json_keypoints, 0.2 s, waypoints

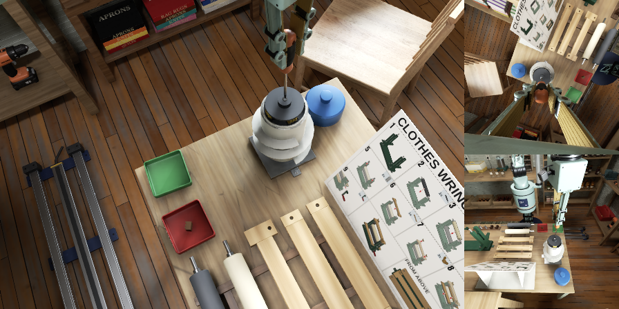R 849 349 435, 0 0 -100, -97 -26 0, 31. Camera 599 -61 1034, 10 40 -91, 90 -42 -8
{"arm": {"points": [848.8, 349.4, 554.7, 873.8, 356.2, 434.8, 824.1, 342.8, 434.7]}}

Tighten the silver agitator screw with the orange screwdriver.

{"arm": {"points": [848.7, 349.3, 555.0, 857.1, 355.0, 435.0, 840.5, 343.8, 435.0]}}
